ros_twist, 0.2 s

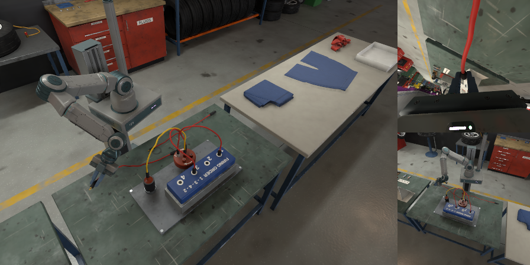R 339 -463 182, -12 -70 -70, 91 20 -36, 14. Base. Camera 1025 -706 1117, -36 60 -71, 84 55 4

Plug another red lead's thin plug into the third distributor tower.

twist: {linear: {x: 0.036, y: 0.071, z: 0.155}, angular: {x: 0.05, y: 0.45, z: 0.55}}
gripper: {position: 0.000}
cmd_vel: {linear: {x: 0.000, y: 0.000}, angular: {z: 0.00}}
